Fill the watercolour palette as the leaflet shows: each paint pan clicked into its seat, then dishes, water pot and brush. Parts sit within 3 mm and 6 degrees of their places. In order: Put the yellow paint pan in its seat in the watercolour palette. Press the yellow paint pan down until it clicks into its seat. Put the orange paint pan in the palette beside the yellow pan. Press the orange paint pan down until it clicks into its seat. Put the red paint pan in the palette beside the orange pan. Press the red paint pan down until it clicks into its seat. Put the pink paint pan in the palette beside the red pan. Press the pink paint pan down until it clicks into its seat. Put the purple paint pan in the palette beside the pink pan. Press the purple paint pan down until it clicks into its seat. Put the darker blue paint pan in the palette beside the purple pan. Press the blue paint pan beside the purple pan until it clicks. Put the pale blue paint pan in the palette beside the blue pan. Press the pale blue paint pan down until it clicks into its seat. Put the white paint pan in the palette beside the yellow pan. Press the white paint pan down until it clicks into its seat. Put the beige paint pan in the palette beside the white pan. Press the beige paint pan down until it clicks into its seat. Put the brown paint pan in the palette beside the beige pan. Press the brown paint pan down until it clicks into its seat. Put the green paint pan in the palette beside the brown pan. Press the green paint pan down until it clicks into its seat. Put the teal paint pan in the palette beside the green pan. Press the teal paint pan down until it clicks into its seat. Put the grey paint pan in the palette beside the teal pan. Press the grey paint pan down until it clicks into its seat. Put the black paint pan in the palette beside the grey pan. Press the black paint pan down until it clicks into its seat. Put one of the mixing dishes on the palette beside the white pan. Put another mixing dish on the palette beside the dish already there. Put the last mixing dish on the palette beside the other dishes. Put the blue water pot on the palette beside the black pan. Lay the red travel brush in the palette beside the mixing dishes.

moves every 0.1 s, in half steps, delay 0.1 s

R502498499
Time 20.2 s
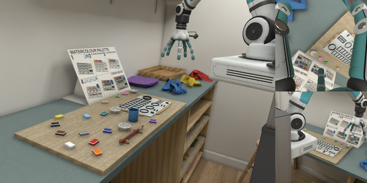C516 R561538592500600500434500425158t500410647i585472647m553573647r447573647l415472647e603417519

B500504500
B500515500
B500529500
B499542499
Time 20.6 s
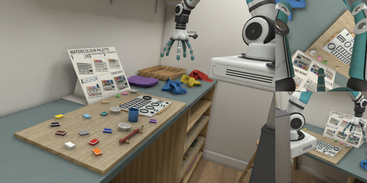C516 R557538588500600500434500425158t500410647i585472647m553573647r447573647l415472647e599417515

B499550499
B499554499
B499553499
B499548499
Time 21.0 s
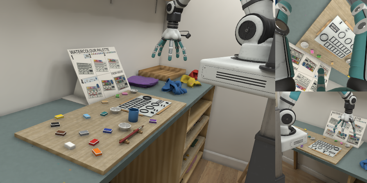C516 R542538570500600500434500425158t500410647i585472647m553573647r447573647l415472647e584417498

B500538500
B500526500
B500512500
hold
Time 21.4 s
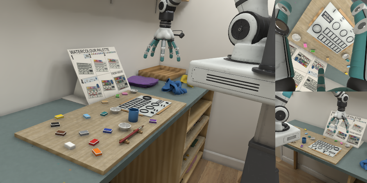C516 R534538560500600500434500425158t500410647i585472647m553573647r447573647l415472647e576417489

hold
hold
hold
hold
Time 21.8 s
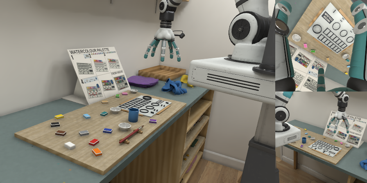C516 R535538561500600500434500425158t500410647i585472647m553573647r447573647l415472647e577417489

hold
hold
hold
Rt500515506i493503503m495494503r505494503l507503503
Rt500547510i479509508m487482508r514482508l521510508
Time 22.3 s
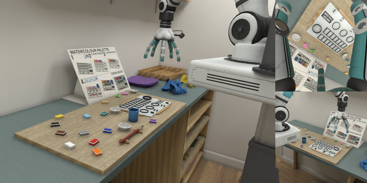C516 R535538561500600500434500425158t500413648i584473647m552572647r448572647l416473647e577417489

Rt500577503i458517510m473463510r529464510l542519510
Rt500593481i448521506m467455506r535456506l552523505
Rt500570473i462515502m476467502r526468502l537516502
Rt500537479m487483499r513483499
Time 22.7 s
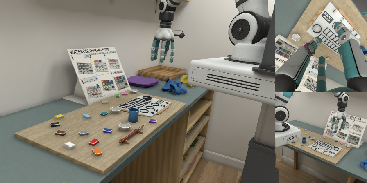C516 R535538561500600500434500425041t500512641i537492657m522530657r481531657l463495657e577417489

Rm495494499
Rt500500501i495501497m497496497r503496497l505501497
Rt500493505i492500487m495493487r504493487l509500487
Rt500484511i493499469m496494469r502494469l507497469
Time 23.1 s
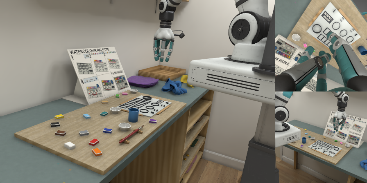C516 R535538561500600500434500425030t500521634i524496652m514520652r488521652l475498652e577417489

Rt500480512i501496459m501500458r497500459l500494459
Rt500484510i504497468m504506466r498502467l497495468
Rt500488506i507497485r498505483l494496485
Rt500495502m502504497l496498494
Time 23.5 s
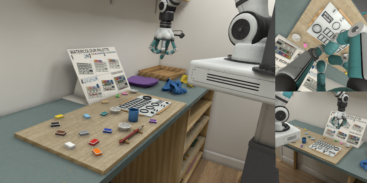C516 R535538561500600500434500425017t500503645i522493613m514519611r487518613l479493613e577417489

Ri503499497m501502498r498503497l496499497
Rt500491503i502499497m497496502r503496502
Rt500490504r503496502
Rt500490503r503496502
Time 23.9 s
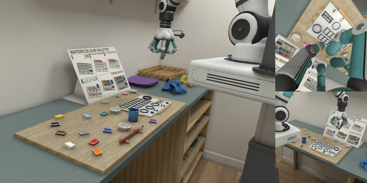C516 R535538561500600500434500425018t500494648i525492609m514519611r487519613l474492609e577417489

Rt500490503m497496501r503496501
Rt500490503m497496501r503496501
Rt500490502m497496501r503496501
Rt500490502m497496501r503496501
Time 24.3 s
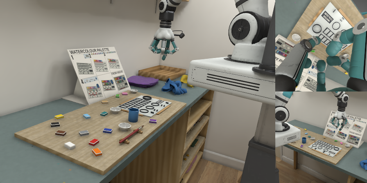C516 R535538561500600500434500425019t500482652i526492608m510514613r490514614l474492609e577417489

Rt500489501m497496501r503496501
Rt500490501m497496501r503496501
Rt500489501m497496501r503496501
Rt500490500m497496501r503496501
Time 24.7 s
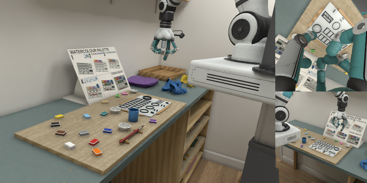C516 R535538561500600500434500425021t500469653i526492608m508510614r493510616l474492609e577417489

Rt500490500m497496500r503496500
Rt500490499m496496500r504496500
Rt500490499m496496500r504496500
Rt500490499m495497500r504496500
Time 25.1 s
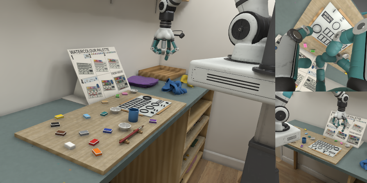C516 R535538561500600500434500425025t500456653i526492608m507505617r493506618l474492609e577417489

Rt500492498m495497500r505497500
R503496498t500496498m494497500r505497500
Rt500500498m494497500r505497500
Rt500504498m494498500r505497500
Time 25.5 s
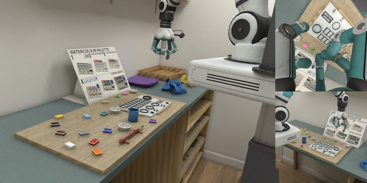C516 R535537561500600500434500425027t500449651i526492608m506503620r494504621l474492609e577417488

Rt500505498m495499501r506498500
Rt500506498m495500502r505499501
R499496496t500505498m496500502r505499501
R490488490t500505498m496501502r504500502
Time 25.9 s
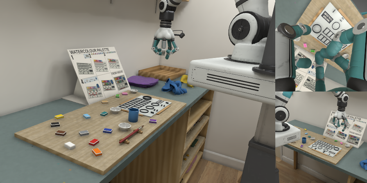C516 R535537561500600500434500425021t500456648i526492608m506502625r494503626l474492609e577416488

R470492472500498500500t500505498m496501503r504500502
R440510447500494500500t500505497m497502503r503501502
R419528428500492500500m497502503r503501502
R408534421500492500500m498502503r503501502
